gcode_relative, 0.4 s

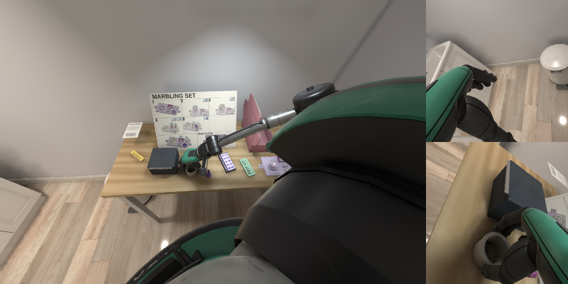R 396 -189 27, 0 0 -100, 78 63 0, 44, tips 15 14 125, 25 72 126, 6 73 125, -10 40 61, -21 39 55. L 429 447 303, 0 0 -100, -100 0 0, 96, tips 15 12 123, 21 -106 124, 4 -106 125, -13 -107 122, -28 -104 102. Base. Head -39 49. Camera 79 -49 639, 48 -42 -77, -63 -78 3

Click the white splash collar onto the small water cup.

T1 G91 G1 X0.0 Y0.0 Z0.0 A0.0 B0.0 C0.0 S29.1
T1 M100 (ring) 0.1 0.4 -3.0
T1 M100 (little) -0.6 0.3 -2.2
